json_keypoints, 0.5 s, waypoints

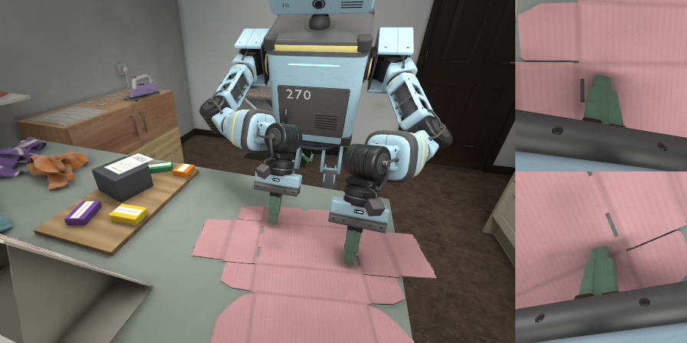R 602 -13 868, 36 0 -93, -1 -100 0, 0. L 676 176 868, 40 -1 -92, -2 -100 0, 0. Base. Camera 1114 113 1305, -83 -27 -49, -31 95 -1
{"right": {"points": [558.9, -12.7, 979.7, 602.4, -3.1, 867.8, 602.2, -23.1, 867.8]}, "left": {"points": [627.8, 176.4, 978.0, 675.7, 165.8, 868.0, 676.0, 185.8, 868.0]}, "base": [0.0, 0.0, 0.000]}

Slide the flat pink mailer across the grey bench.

{"right": {"points": [494.4, -49.6, 975.6, 525.6, -40.4, 859.6, 525.3, -60.4, 859.7]}, "left": {"points": [575.6, 132.5, 972.3, 614.9, 121.2, 859.1, 615.3, 141.2, 859.0]}, "base": [0.0, -0.2, 0.000]}
